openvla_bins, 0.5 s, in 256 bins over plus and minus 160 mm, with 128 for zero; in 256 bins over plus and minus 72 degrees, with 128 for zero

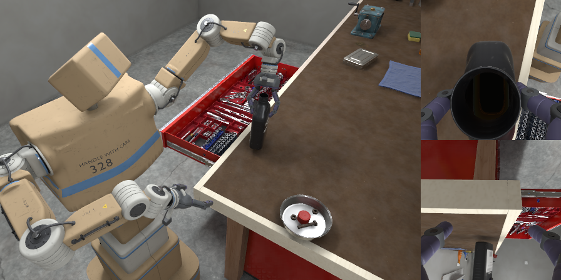R -47 182 988, 45 10 89, -81 -39 45, 92, tips 0 -55 146, 0 54 147. L 194 -106 1132, -12 95 30, -96 -19 22, 50, tips 0 33 146, 0 -34 146. Camera 849, -1 -74 -67

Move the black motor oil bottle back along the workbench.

128 128 128 128 128 128 187 128 128 128 128 128 128 178 89 171 128 118 119 71 128 128 128 128 128 128
